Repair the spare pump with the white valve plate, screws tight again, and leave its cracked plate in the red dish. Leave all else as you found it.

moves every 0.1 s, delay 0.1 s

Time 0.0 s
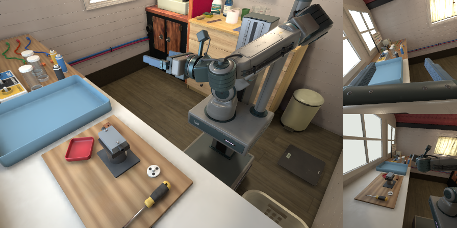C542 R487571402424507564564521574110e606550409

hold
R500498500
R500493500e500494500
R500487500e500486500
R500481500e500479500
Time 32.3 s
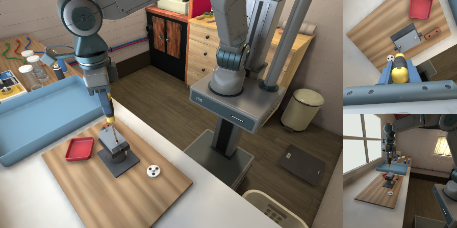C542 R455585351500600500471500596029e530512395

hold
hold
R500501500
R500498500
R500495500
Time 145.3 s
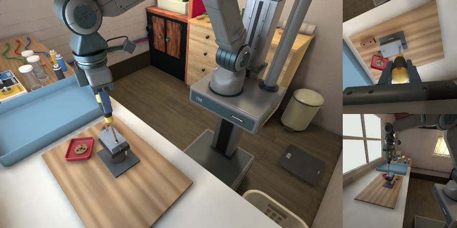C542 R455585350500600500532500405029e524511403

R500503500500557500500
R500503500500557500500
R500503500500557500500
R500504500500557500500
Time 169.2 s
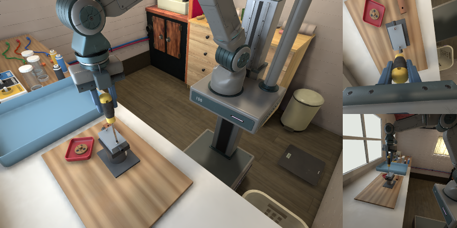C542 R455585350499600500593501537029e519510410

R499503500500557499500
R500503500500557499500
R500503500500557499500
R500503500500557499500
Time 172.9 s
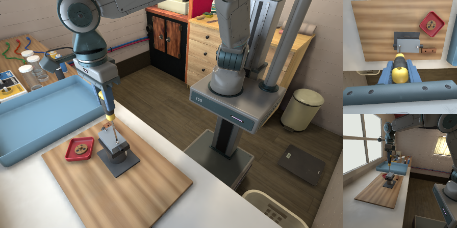C542 R455584351500600500414500552029e532513392

R500500500500444500500
R499500500500444500500
R500500500500445500500
R500500500500445500500
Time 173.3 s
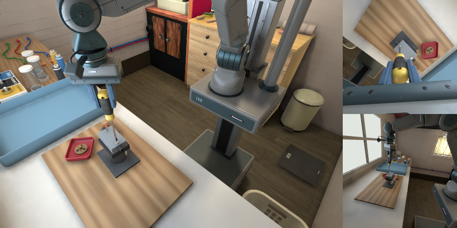C542 R455584351500600500403500476029e530512396

R500500500500444500500
R500499500500444500500
R500499499500444500500
R500500499500444500500
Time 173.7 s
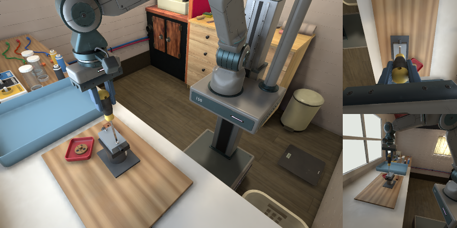C542 R455583351500600500448500415029e527511399

R500500499500444500500
R500500500500444500500
R500499500500446500500
R500499500500453500500
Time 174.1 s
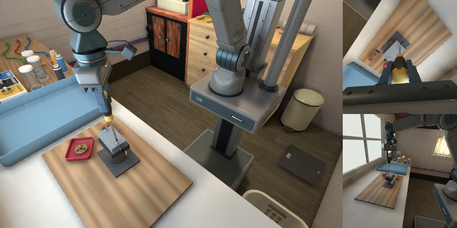C542 R455584350500600500523500403029e524511403

R500499500500463500500
R500500500500478501500
hold
hold
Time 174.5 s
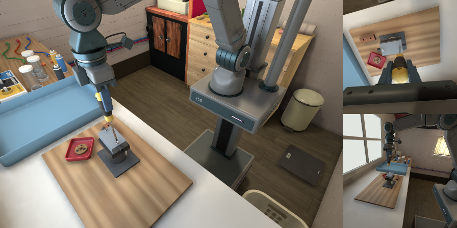C542 R455584350500600500563500422029e523510404

hold
R500502500
R501505500
R501507500
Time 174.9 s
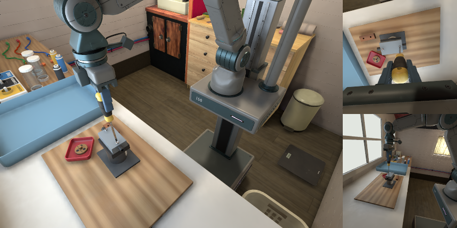C542 R455584350500600500563500422029e523510404

R500506500500502500500
R500504500500512499500
R500503500500524499500
R500503500500537499500
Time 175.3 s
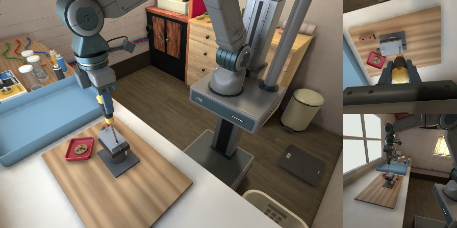C542 R455585350500600500554500416029e524511403

R500503500500545500500
R500503500500543499500
R500503500500535499500
R500503500500521500500
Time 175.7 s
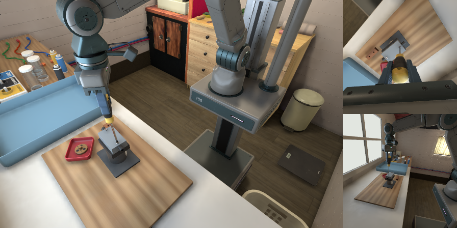C542 R455585350500600500503500400029e525511401

R501503500500509500500
hold
hold
R500503500500509499500
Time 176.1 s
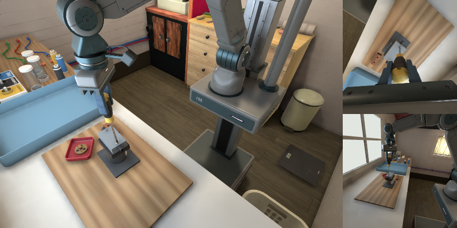C542 R455585350499600500491500400029e526511401

R500503500500517499500
R500503500500521499500
R500503500500520500500
R500503500500514500500
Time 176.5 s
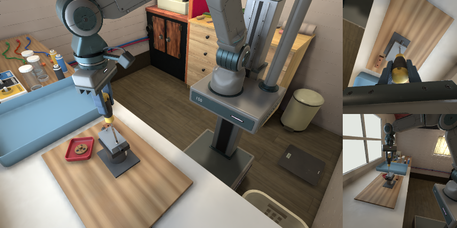C542 R455585351500600500472500404029e526511400

hold
hold
R500503500500498499500
R500502500500494500500
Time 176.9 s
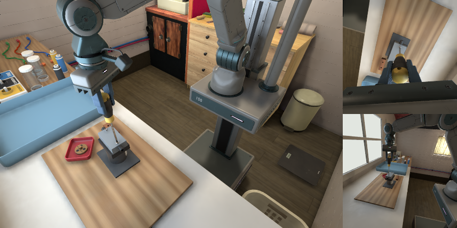C542 R455585351500600500465500406029e526511400

R500500500500494500500
R500498500
R500496500
R500493501500498500500
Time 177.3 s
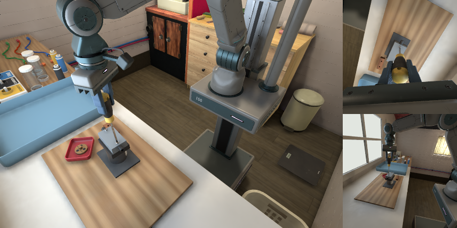C542 R455585350500600500471500404029e526511400

R498492502500487500500
R496492504500472500500
R494495506500457500500
R494497507500448500500
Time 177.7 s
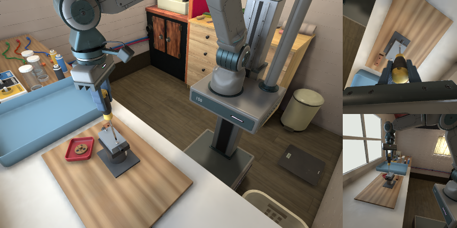C542 R454582351500600500497500400029e525511402

R494499508500443500500
R493499508500442500500
R493499508500442500500
R493499508500442501500
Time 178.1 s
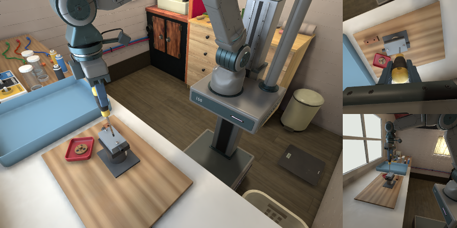C542 R451582355500600500569500427029e521510406

R493499508500441501500
R494499508500441501500
R493499509501441500500
R493499509501442500500
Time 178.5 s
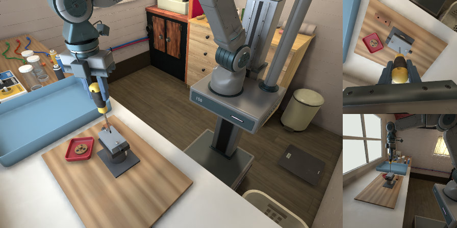C542 R448582358500600500600500501029e518510411

R493499509500442500500
R493499509500442500500
R493499509500441500500
R493499508500443500500
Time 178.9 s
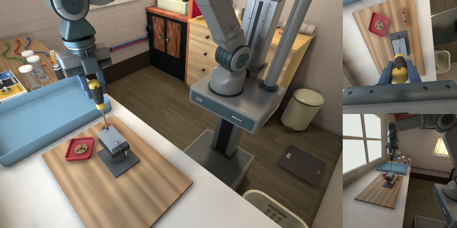C542 R445581362500600500568500573029e514511415

R494500507500451500500
R495500506500461501500
R497503503500477501500
R499505501500491500500
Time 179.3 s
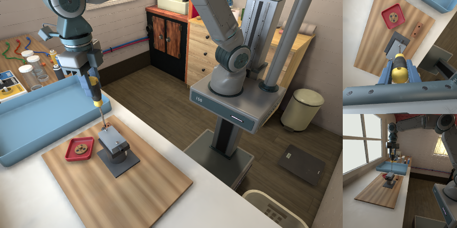C542 R443581364500600500511500599029e512512418

hold
hold
hold
R501502500
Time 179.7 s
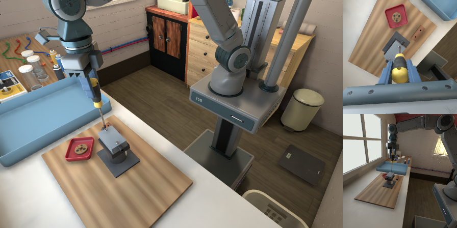C542 R443583364500600500507500600029e511512418

R500505500
R500507500
R500506500500502500500
R500503500500513500500
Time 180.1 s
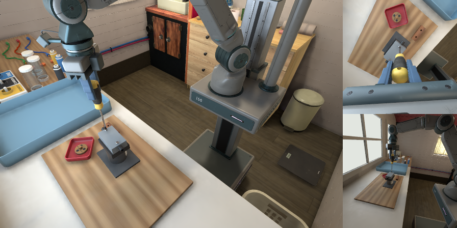C542 R443585364500600500508500600029e511512418

R500502500500527500500
R500502500500542500500
R500502500500552500500
R500502499500558500500
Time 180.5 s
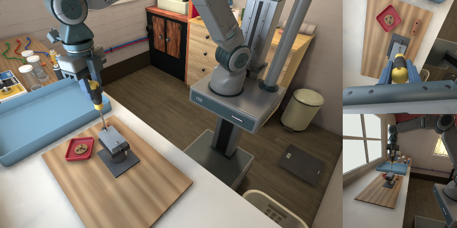C542 R443585364500600500557501582029e513511416

R500502499500559499500
R500502499500559499500
R500502500500558499500
R500503500500558499500
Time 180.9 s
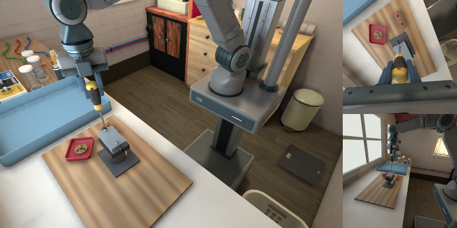C542 R443585364500600500599500515029e515511413

R500503500500559499500
R500503500500559499500
R500503500500559499500
R500503500500558499500
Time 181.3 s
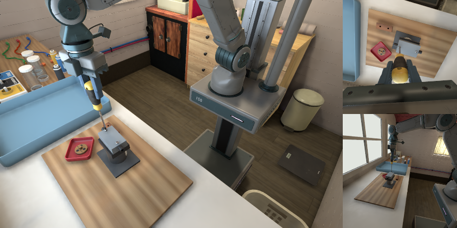C542 R443585364500600499579500439029e517511409

R500503500500558499500
R500503500500559499500
R500503500500559499500
R500503500500559499500
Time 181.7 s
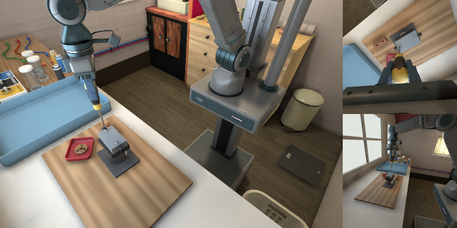C542 R443585364499600500510500401029e520512406

R500502500500558499500
R500502500500558499500
R500502500500559499500e506504485
R500502500500559499500
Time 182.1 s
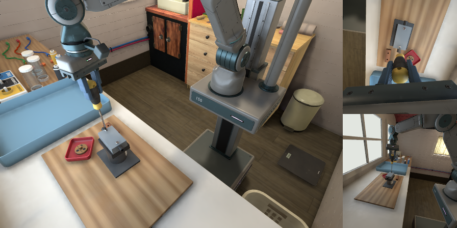C542 R442585364500600500435500424029e522513401

R501502500500559500500
R501502500501558500500
R500502500500558500500
R500502500500559499500
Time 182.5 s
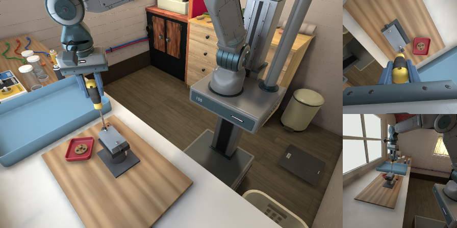C542 R443585364500600500400500495029e524514397

R500502500500559499500
R501502500500559500500
R501503499501557500500
R501503499501549500500
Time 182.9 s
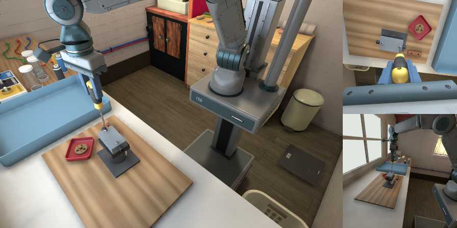C542 R443585364500600500427500569029e526516392

R500502500501539499500
R500502500500523500500
hold
R500502500501502500500
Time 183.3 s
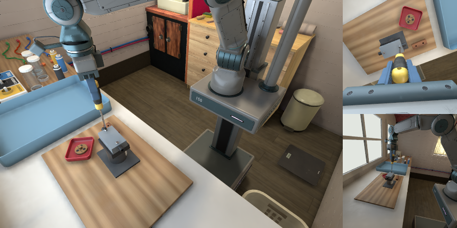C542 R443584364500600500457500590029e527517390

hold
hold
R500501501
R501499500
R501495500
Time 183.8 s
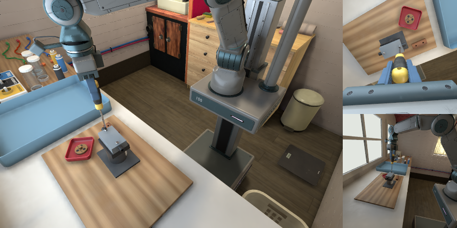C542 R443584364500600500457500590029e527517390

R501492500500498500500
R500494501500486500500
R499498500500471500500
R499500500500456500500
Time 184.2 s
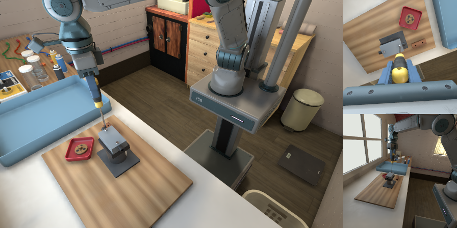C542 R443583365500600500446500584029e527516391

R499499500500447500500
R500499501500442500500
R500500500500441500500
R500500500499441500500
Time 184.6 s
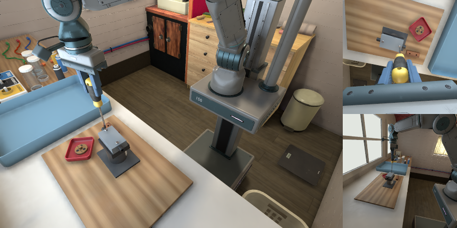C542 R443583364500600501403500525029e525514396

R500499500499441500500
R500500500500440500500
R500500499500440501500
R500500499500440501500
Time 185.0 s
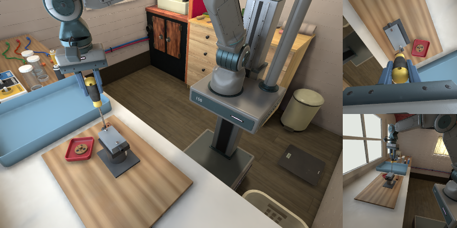C542 R443583364500600500416500445029e522513401

R500499500500441500500
R500499500500441500500
R500500499500440500500
R501500500500440500500
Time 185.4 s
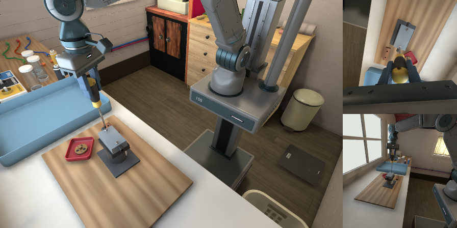C542 R443583364500600500484500401029e520512405

R500500500500440501500
R500499500500441501500
R501500500501441501500
R501500500501441500500
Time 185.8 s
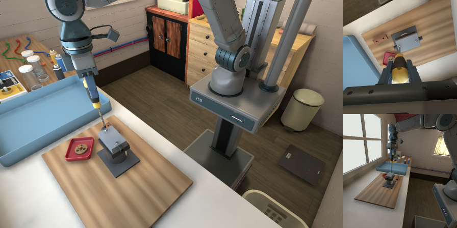C542 R443583364500600500563500422029e518511409

R501500500500440500500
R500499500500440500500
R500499500500440500500
R500500500500440500500
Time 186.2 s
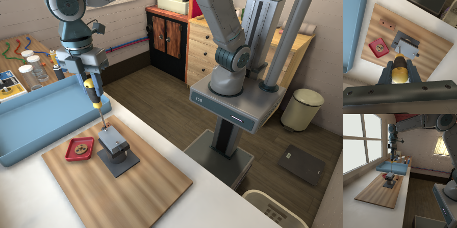C542 R443583364500600500600500495029e516511412

R500500500500441501500
R501500501500441501500
R501499501500440501500
R500500501500440500500
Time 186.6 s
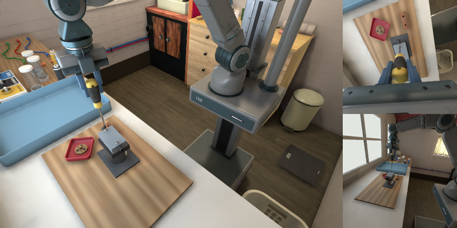C542 R443583364500600500571500570029e514511416

R499500500500440500500
R500500500500441500500
R500499500500442501500
R500499501500450501500
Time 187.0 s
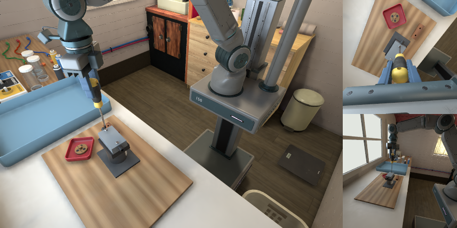C542 R443583364500600500495500600029e511512420

R500500501500460500500
R500500500500477500500
hold
hold
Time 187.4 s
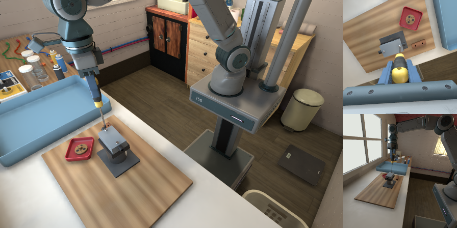C542 R443583364500600500450500587029e510512421

R500500500500500500500
hold
hold
R500502500501500500500
R500505500
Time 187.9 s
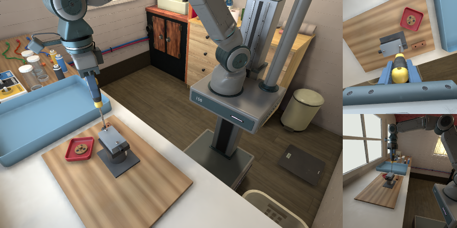C542 R443583364500600500450500587029e509512421

R500507500
R500506500500502500500
R501503501500513500500
R501502500500526500500
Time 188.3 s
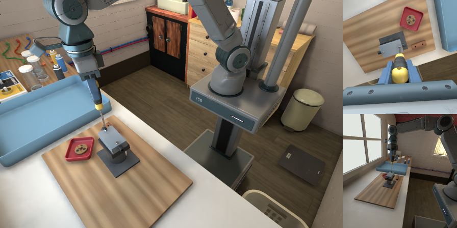C542 R443585364500600500456500590029e509513421

R500502500500541500500
R500502500500551499500
R500502500500556499500
R501502500500556500500
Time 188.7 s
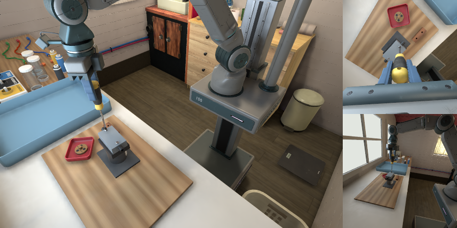C542 R443585364500600500519500598029e511512418

R501502500500556500500
R500502500500557500500
R500502500500557499500
R500502499501557499500
